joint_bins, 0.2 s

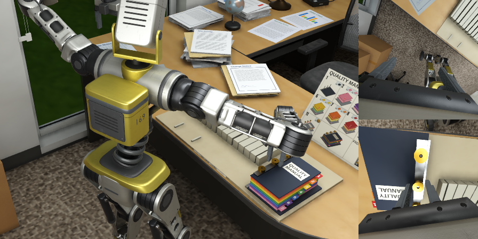R joints 27 83 -52 111 75 -70 -149, 330 -403 843, 0 0 -100, 5 100 0, 36. L joints -2 115 29 117 -55 100 -143, 309 331 1181, 0 0 -100, 0 -100 0, 110. Torso joints 443. Base. Camera -969 -779 1972, 69 42 -59, 54 -84 2

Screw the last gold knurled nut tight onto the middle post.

128 128 128 128 128 128 126 84 128 128 128 128 128 128 128 255 128 128 128 128
